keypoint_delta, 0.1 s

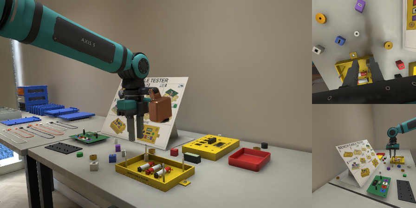R -71 199 731, 0 100 -1, 67 0 74, 25. Camera 281, 0 13 99, 100 3 0

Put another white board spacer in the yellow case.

R480500515499500501498500501
